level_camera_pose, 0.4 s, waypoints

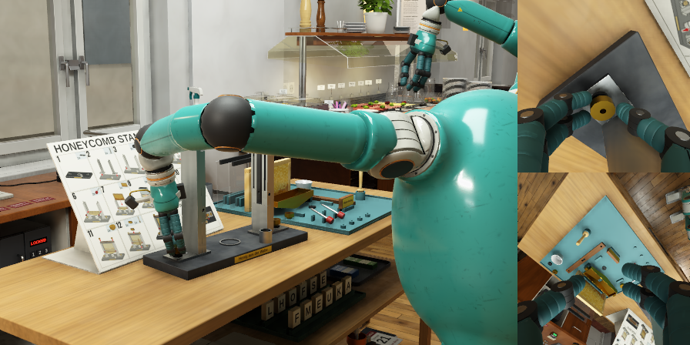R 421 114 1881, -29 95 10, 27 18 -95, 38, tips 0 -28 145, 12 27 147, -12 27 147. L -176 425 1372, 16 97 17, -14 -15 98, 25, tips 0 22 145, 12 -20 146, -12 -21 146. Base. Camera 480, 0 19 98, 100 0 0
R605528720471595510527518405038t500500500i500500500m500500500 L456606593516597517486485598025t500500500i500500500m500500500 B500500500

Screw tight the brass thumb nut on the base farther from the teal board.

L456607593516597517414505551021t500497501i500503501m500503500
